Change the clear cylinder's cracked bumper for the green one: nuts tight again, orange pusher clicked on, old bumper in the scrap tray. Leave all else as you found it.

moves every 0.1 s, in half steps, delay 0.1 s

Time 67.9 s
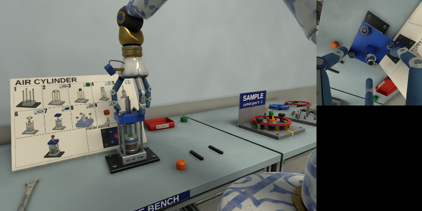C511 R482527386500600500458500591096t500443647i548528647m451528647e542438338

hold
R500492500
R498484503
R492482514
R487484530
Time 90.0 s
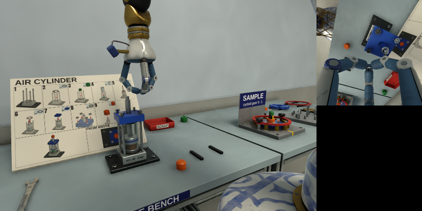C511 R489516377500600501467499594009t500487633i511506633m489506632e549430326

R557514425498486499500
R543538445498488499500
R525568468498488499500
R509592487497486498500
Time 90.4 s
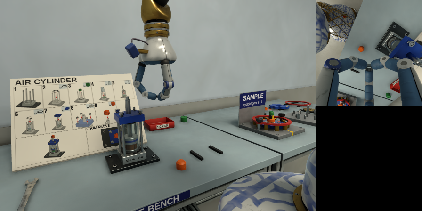C511 R500520362499600501457499590009t500487633i511506633m489506632e557426312

R502604497498486499500
R503608500500488500500
R500610500500488500500e467524568
R500606500500486500500
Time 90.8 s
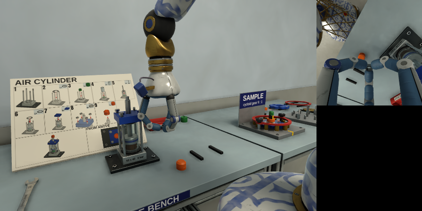C511 R502541360500600500449500586009t500487633i511506633m489506632e552428320

R500600500502488501500i498498499
R500584500502490501500
R500564500502492501500
R500544500
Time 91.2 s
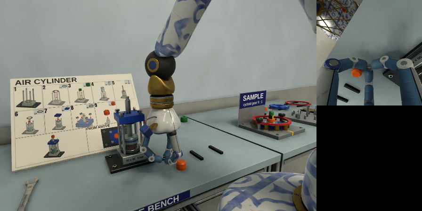C511 R502562360501600500442501581010t500487633i511506633m489506632e544435334

R502530501
R500518500
R500508500
hold
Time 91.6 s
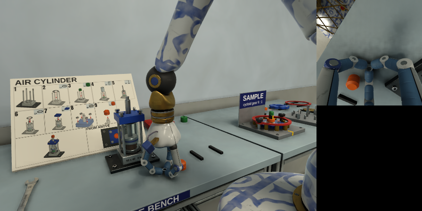C511 R502569360500600500440500580009t500487632i511506632m489506632e540438338

hold
Rt500501500i499499500m501500500
R502500501t500500501i499500500m501500500
R502498501t500499500i501501500m499500500
R500496500t500498500i502501500m498501500
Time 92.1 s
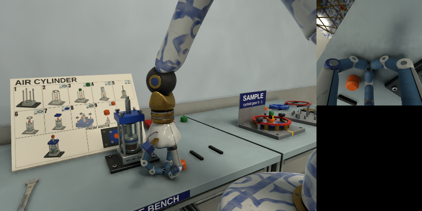C511 R502569360500600500440500580010t500487633i511506633m489506632e540438338

R500484500t500497500i502501500m498501500
R500468500500498500500t500497500i503501500m497502500
R500444500500488500500i503502500
R500424500500478500500
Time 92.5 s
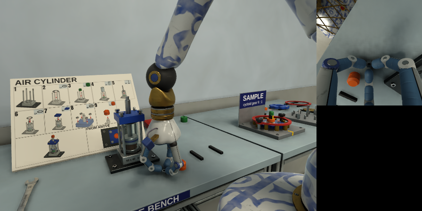C511 R502566360500600500440500580015t500484633i513507633m486507633e542436336

R500406500500472500500
R500396500498468499500
R498390499498466499500
R497392500498466499500
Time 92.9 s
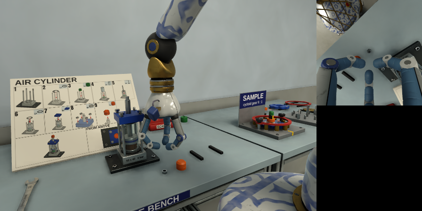C511 R502547360500600501426499567019t500483633i516508633m485508633e551430325

R488402511498464499500
R476418527498464499500
R454446548498464499500
R439472562498464499500
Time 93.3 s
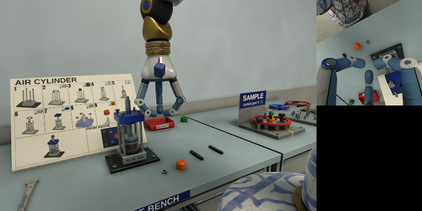C511 R499527363500600501411500546019t500483633i516509633m485508633e556427317

R438492564500468500500
R449506555500474500500
R469522534500482500500
R484534516502488501500
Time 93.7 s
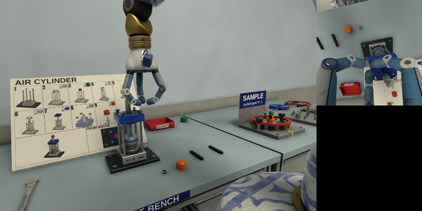C511 R488524375501600500403501525019t500483633i516509633m485508633e549432331

R495534504502492501500
R500528500
R499516502
R500506500
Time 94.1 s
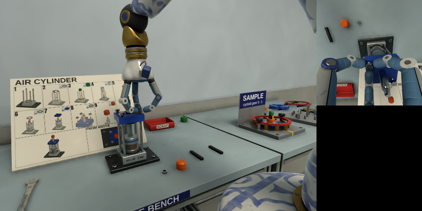C511 R486530377501600500402501518019t500483633i516509633m485508633e547435335

hold
hold
Rt500503500i497499500m503499500
Rt500506500i495498500m505498500
hold
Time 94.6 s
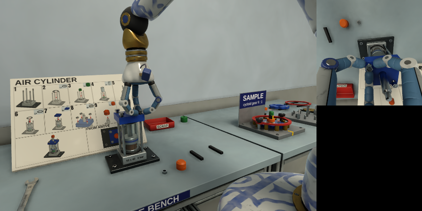C511 R486531377500600500402500519018t500483633i515508633m485508633e547435335

Rt500505500i496497500m504497500
Rt500500499i499500500m501499500
Rt500501498i497498497m503498497
R500498500m503498497
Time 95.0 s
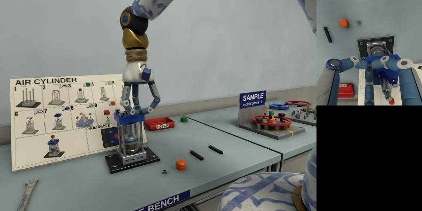C511 R486531377500600500402500519010t500488633i512507633m488507633e547435335

R500490500
R501480498500502500500i498499499
R503478492500506500500t500502499m502499499
R508482481500510500500
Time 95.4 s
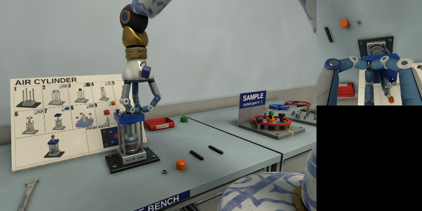C511 R486528377500600500402500520010t500487632i511506632m489506632e548434334

R515488457500516500500
R524498434500524500500
R528512422500532500500
R527528426500538500500
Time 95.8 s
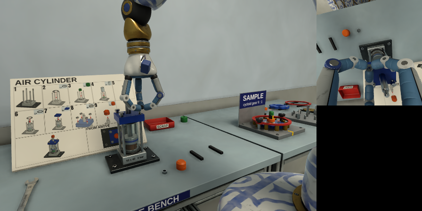C511 R489527368500600500405500530010t500487632i511506632m489507632e550431327

R518556447498538499500
R512580469497538500500
R504600488497538500500
R502606497500538500500
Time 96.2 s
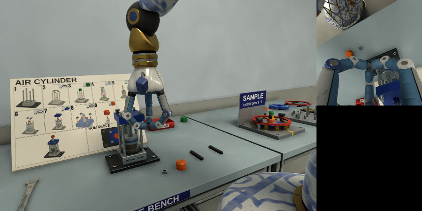C511 R493538357500600500417500555010t500487632i511506632m489507632e550429322

R500606500500536500500
R500596500502532501500
R500576500502524501500e464530538
R500554500502516501500e473524528
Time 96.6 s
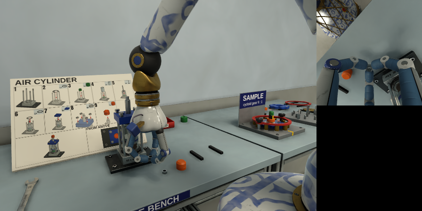C511 R493560356501600500434501575010t500487632i511506632m489507632e541435333

R502538501502510501500
R500526500
R500514500
hold
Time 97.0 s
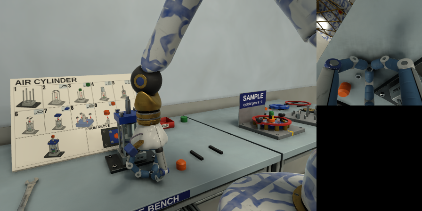C511 R493569356500600500440500580010t500487632i511506632m489507632e536440337

hold
R500500500t500501500i499500500m501499500
Rt500500501i499500500m500499500
R499498502t500499500i501500500m499500500
R499496502t500498500i502501500m498501500
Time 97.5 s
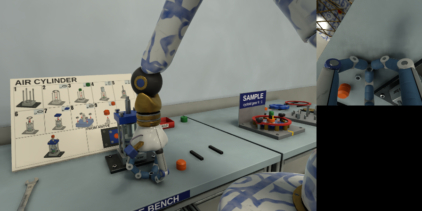C511 R493569356500600500440500580010t500487632i511506632m489507632e536440337

R500486500t500497500i502501500m498501500
R500472500t500497500i503502500m498502500
R500464500499508502500i502501500
R500456500499518502500t500498500m498501500
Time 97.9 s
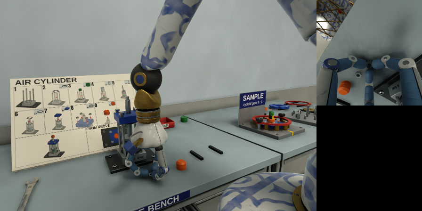C511 R493566356500600501440500580015t500484632i514508632m487508632e537438336

R501444498498526499500i501501500
R501430498498532499500
R500422500500536500500
R500420500500538500500
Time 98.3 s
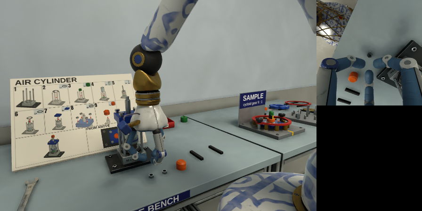C511 R493555356500600500455500589019t500483632i515509632m485509633e543433329

R500420500498538499500
R500420500498538499500
R500420500500538500500
R500422500500538500500
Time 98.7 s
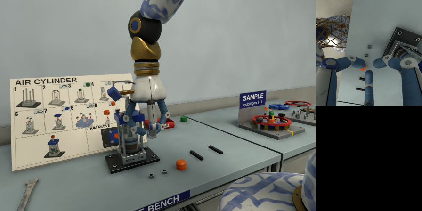C511 R493538356499600500481500598019t500482632i516509632m485509633e550429319

R498424503498538499500
R493430507498538499500
R476450520498538499500
R459472530498538499500
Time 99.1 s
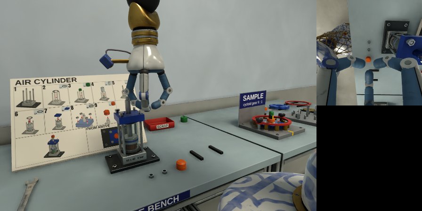C511 R492522357499600500509500600019t500482632i516509632m485509633e554427313

R444490541500538497500
R438498547501538498500
R439504545502538501500
R446512543502536501500
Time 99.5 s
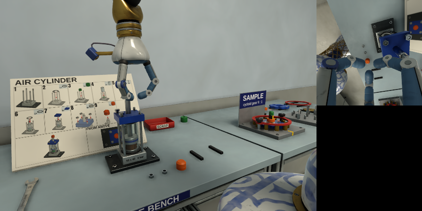C511 R482518364501600500537500593019t500482632i516509632m485509633e546430322

R462528530502534501500
R479542517502532501500
R491542506500524503500
R499538502500514503500
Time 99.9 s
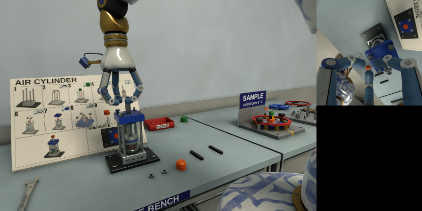C511 R474523371501600500559500581019t500482632i516509632m485509633e538435329

R500532500502506501500
R501526498
R500514500500500500500
hold
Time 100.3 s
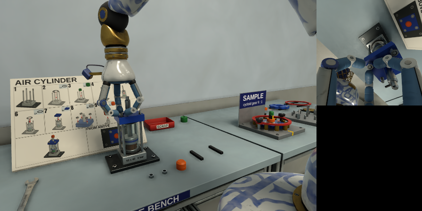C511 R473530371500600500564500577019t500482632i516509632m485509633e536436330

hold
R501500498
Rt500503500i498499500m502499500
Rt500505500i496498500m504498500
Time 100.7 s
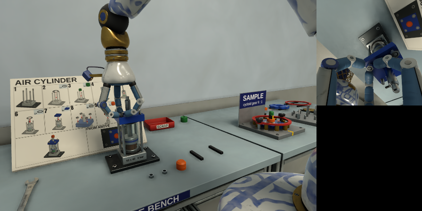C511 R473531371500600500564500577019t500483632i516509632m485509633e536436330

Rt500505500m504498500
Rt500504500i496498500m504498500
Rt500504500i496497500m504498500
Rt500500499i499499499m502499499
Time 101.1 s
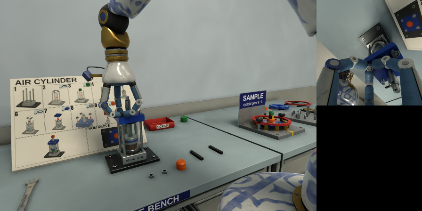C511 R473531371500600500564500577011t500487633i512507633m488507633e536436330

Rt500501498i498499497m503498497
R500490500
R500480500m502499498
R501474498500494500500i498499499
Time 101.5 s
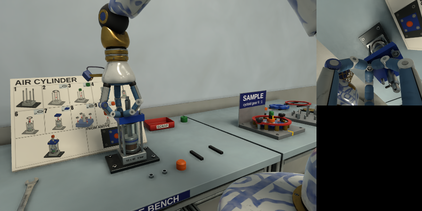C511 R473530371500600500564500577010t500488632i512507632m489506632e536436330

R502474497500488500500
R510478485500480500500
R519482469500472500500
R527490455500466500500
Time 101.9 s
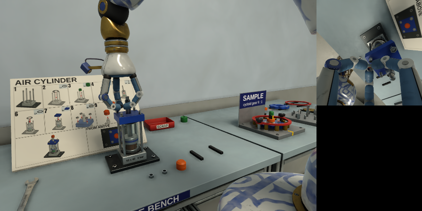C511 R474525370500600500558500582010t500488632i512507632m489506632e538434328

R531498446500462500500
R531506446498460499500
R529512452498462499500
R524522463498462499500
